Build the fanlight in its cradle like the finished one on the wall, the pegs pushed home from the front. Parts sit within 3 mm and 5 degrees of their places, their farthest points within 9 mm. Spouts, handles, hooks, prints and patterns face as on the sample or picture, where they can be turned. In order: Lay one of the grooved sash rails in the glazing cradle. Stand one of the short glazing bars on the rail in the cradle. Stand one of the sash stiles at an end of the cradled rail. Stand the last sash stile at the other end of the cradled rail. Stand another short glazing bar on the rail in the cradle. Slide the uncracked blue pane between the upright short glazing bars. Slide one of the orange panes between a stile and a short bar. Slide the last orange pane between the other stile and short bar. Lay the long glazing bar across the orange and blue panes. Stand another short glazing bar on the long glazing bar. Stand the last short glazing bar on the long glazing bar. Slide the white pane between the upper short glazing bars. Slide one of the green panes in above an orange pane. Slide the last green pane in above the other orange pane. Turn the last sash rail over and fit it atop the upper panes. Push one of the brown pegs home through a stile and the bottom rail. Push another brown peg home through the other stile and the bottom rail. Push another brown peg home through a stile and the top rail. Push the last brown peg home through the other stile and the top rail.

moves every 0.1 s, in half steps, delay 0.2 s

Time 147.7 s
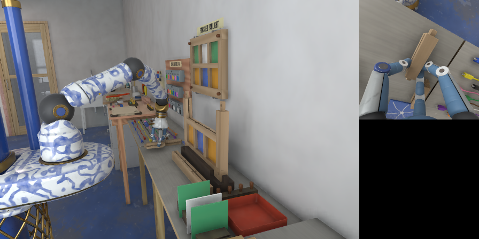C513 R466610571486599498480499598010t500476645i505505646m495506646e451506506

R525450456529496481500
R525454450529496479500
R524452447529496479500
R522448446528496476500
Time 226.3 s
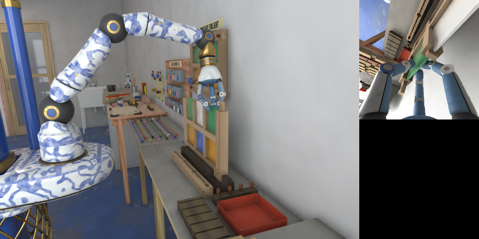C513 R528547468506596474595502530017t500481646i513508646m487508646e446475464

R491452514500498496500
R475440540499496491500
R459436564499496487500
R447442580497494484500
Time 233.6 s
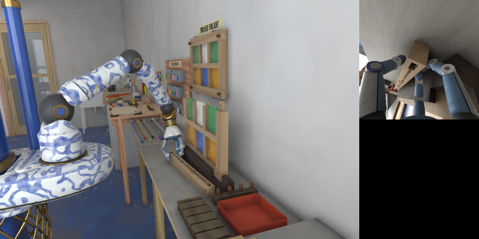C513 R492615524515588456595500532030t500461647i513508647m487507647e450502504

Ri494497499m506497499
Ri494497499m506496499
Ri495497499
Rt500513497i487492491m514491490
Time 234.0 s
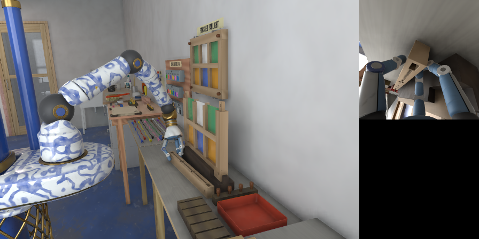C513 R492615524515588456595500532023t500461647i508505647m492505647e450502504

Rt500525492i474485478m527484477
Rt500535485i466481465m535480463
Rm534481465
Rm534480465
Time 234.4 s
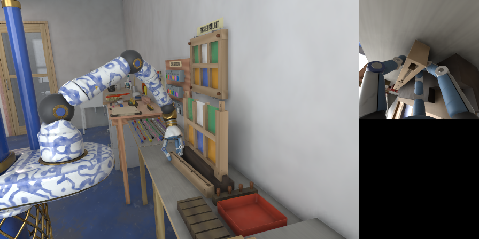C513 R492615524515588456595500532017t500463647i505502646m495503646e450502504

hold
hold
R494480498
R487458495
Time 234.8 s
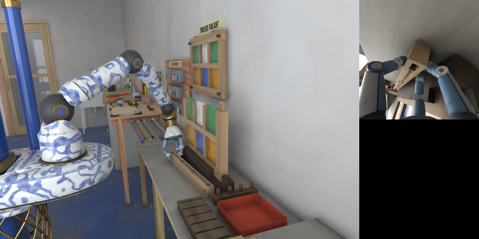C513 R492615524515589456595500532016t500464646i505503645m495504646e450502504

R481430495e484450475
R476408495500502500500
R476392495
R475386497499502502500
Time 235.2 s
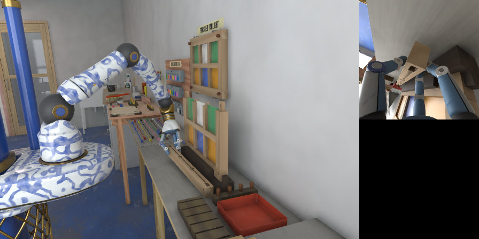C513 R489604523515589456595500532016t500464646i505503645m496504646e448495501

R477382498
R479384499
R478384501497504501500
R478384501
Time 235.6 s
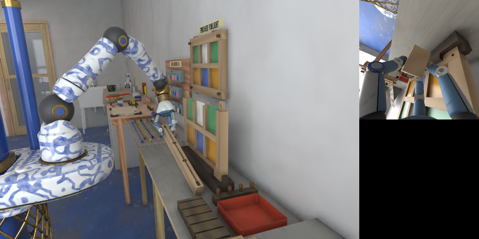C513 R485581523515589457595499531016t500464646i505503645m495504646e440481493

R477384500499502502500
R477384500506502502500
R475386499515502506500
R473392498522502508500
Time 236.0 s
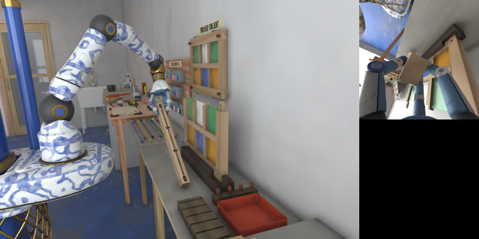C513 R480556523513590458595500530015t500464646i504503645m495503646e431471487

R477416498531502509500
R484442498534500511500
R490460498536500511500
R494468498536500511500
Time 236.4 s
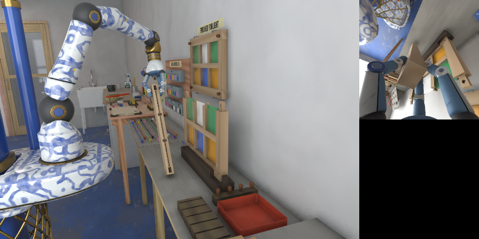C513 R474536523507598480596500529015t500464646i504503645m495503646e419461473

R496474499538500512500
R498480499538500512500
R501486498538500512500
R503488499538500512500
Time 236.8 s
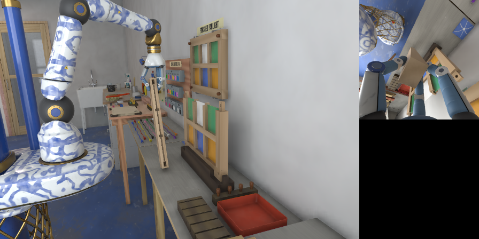C513 R473531524498600508596500529015t500464646i504503645m495503646e413458466

R501492498538500512500
R500496500538500512500
R500498500537500510500
R500498500537500510500
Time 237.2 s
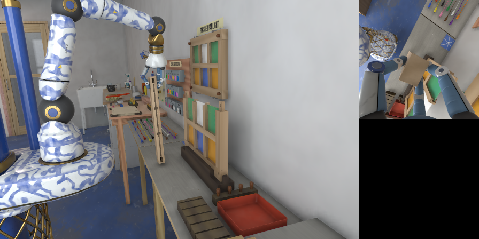C513 R473529525489593536596500529015t500464646i504503645m495503646e410457461

R500500500538500512500
R500502500536500511500
R500502500529500509500
R499500502521500506500
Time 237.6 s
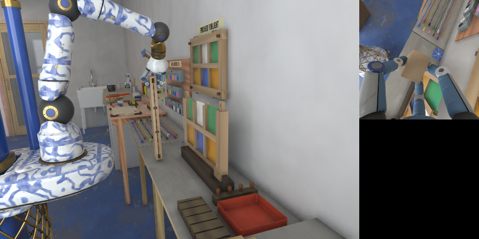C513 R472529526483581557596500529015t500464646i504503645m495503646e410457459

R500500500513500505500
hold
hold
hold
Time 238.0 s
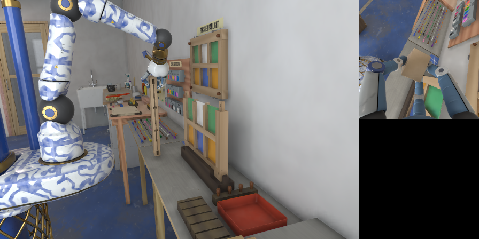C513 R472529526480571567596500528015t500464646i504503645m495503646e412457458

R503510486502498501500
R509520471
R517518442501500503500
R525510415
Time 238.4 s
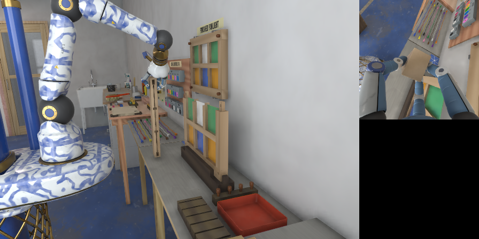C513 R473531524480571567596500529015t500464646i504503645m495503646e413458458

R531508399
R533512395
R531518394494500498500
R532522392491500497500
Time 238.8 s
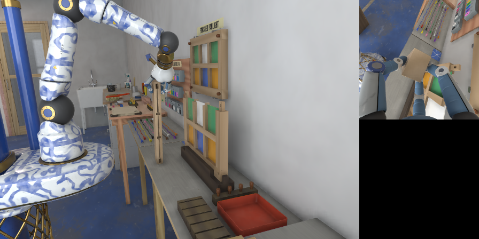C513 R479534504479570568596500529015t500464646i504503645m495503646e417459454

R530528396486500497500
R531534399482500496500
R530540402481500495500
R527548405479500494500i468480468e526512476
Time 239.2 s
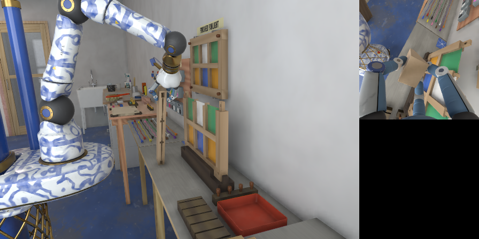C513 R485539485481575563596500529015t500464646i504503645m495503646e421460451

R524562417477500493500
R523572427475500493500
R519588443470500493500
R515604461470500493500
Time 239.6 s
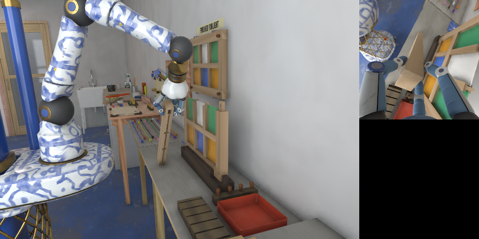C513 R492552463485585550596500529015t500465646i503504645m494503646e429464446

R509610476471500491500
R506612485474500490500
R505612493474502490500
R503612497475502493500
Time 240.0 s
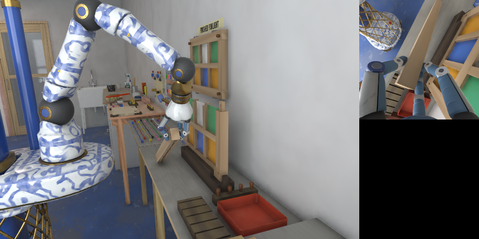C513 R494575455489594533596501529015t500465646i503504645m494503646e436468446

R501612498477502493500
R501608498481500493500
R503594499485500494500
R502578501489502496500
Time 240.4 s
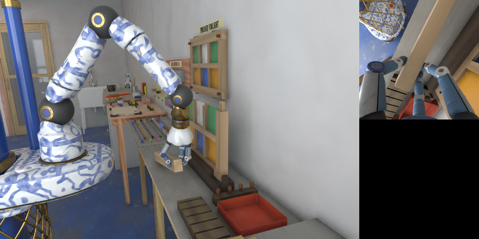C513 R495596454493598520596501529015t500465646i503504645m494503647e444472447

R500558504493502497500
R499544504
R499534502
R500528500
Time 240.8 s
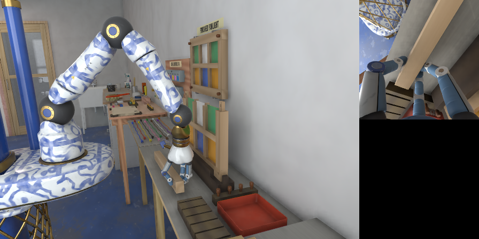C513 R495612453495599514596501529015t500465646i503503645m494503647e454481448

R500514500
hold
hold
R500504500t500512496i483489486m521487482
